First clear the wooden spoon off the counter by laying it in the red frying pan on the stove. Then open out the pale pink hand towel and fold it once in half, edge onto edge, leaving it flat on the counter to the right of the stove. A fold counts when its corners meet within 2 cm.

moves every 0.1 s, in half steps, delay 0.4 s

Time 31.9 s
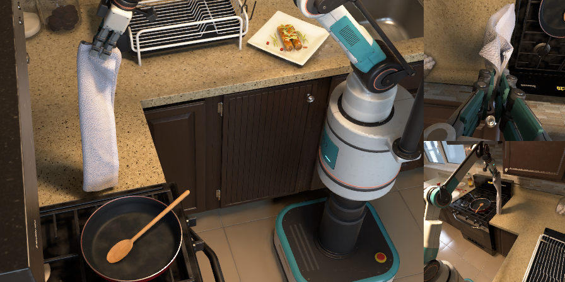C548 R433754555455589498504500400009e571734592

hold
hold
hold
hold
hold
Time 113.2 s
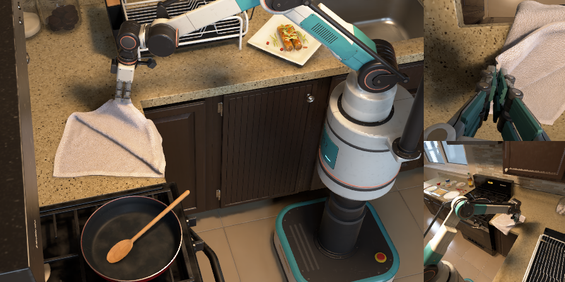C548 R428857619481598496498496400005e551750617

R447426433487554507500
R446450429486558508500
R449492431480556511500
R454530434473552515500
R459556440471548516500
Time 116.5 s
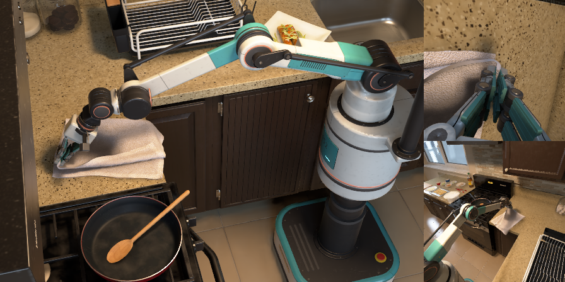C548 R386871564442580488419442507004e535782593

R502484501
R502488501
hold
hold
hold
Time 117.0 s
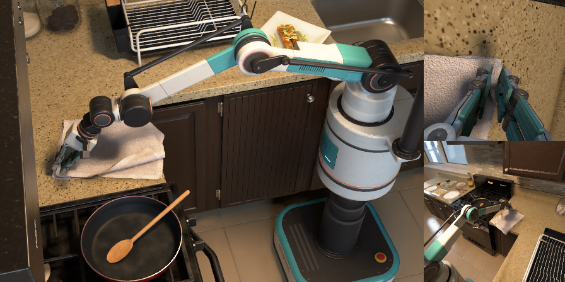C548 R385875562441580487419441507026e535785592

hold
R509470504
R519444508500498500504
R531434517504492499500
R538440525510480497515
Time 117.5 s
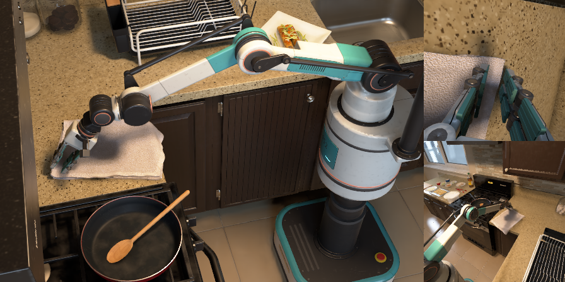C548 R385874562441580487419441507027e535784592

R535460524519464495500
R528480521525452491511
R524492521527446491500
R527496524529444490511
R532498527529444492500
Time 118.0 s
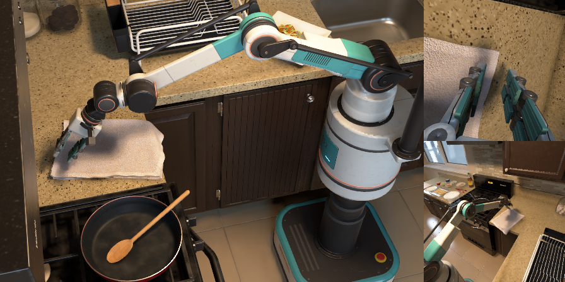C548 R391862565443581486419442499041e540771595

R532498527529444492512
R530500529529446490500
R530500529529446490512
R530502529529444490500
R532500527529444490512
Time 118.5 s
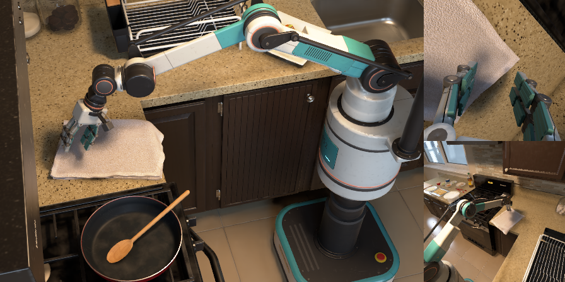C548 R399860571458589483429456446062e540768599

R532500527529446492500
R530500527527448493507
R525500522523456492500
R517498516517470493500
R510498508510484497500
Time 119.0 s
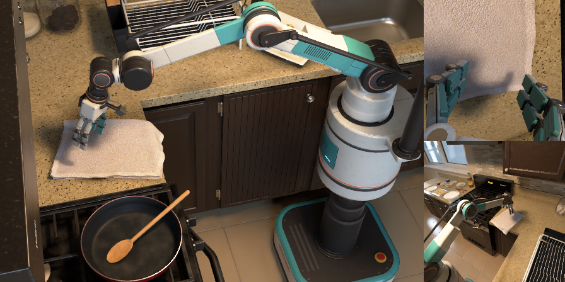C548 R407861579473596490467481408094e540768600

hold
hold
hold
R494516500
R487536497
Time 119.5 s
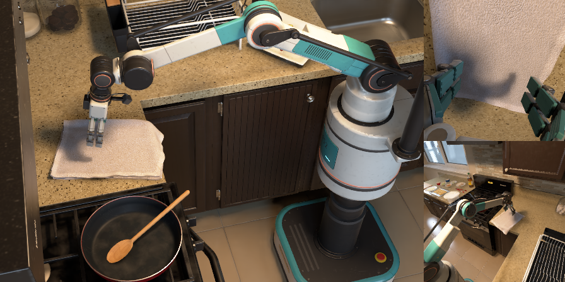C548 R413861584481598500501500400101e541767600

R482550496
R482552496
R489546497
R495536497
R500528500
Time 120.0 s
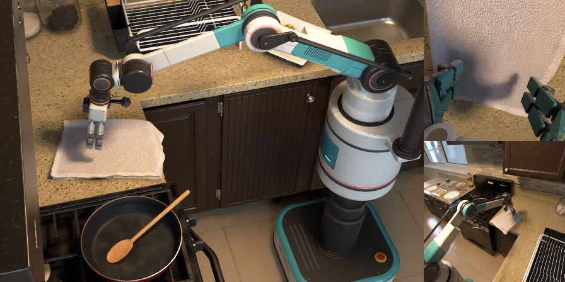C548 R411866583481598500500500400101e539771599

R498524501
R485510498500492506500
R472498495500482515500
R463496493497476519500
R459496492495474522500
